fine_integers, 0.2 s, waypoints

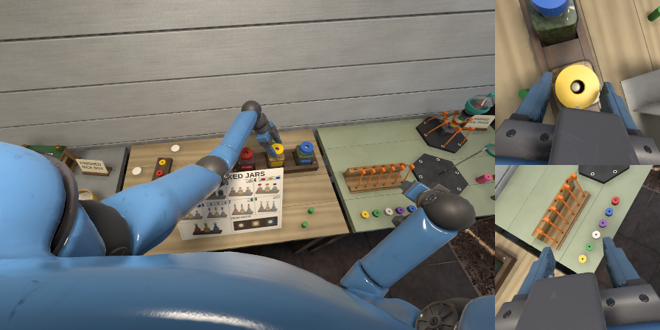R 447 -428 316, 58 -34 -74, -52 -86 -1, 68. L 637 16 145, -5 -54 -84, -100 9 0, 68. Base. Camera 96 16 887, 49 12 -86, 24 -97 0
44713,-42827,31633,26735,-7492,10297,6775,63651,1587,14540,17976,-19667,5280,6780,0,0,0

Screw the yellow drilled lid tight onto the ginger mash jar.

44677,-42835,31647,26735,-7494,10304,6833,63587,1347,14382,20910,-18675,4619,6780,-4,0,1
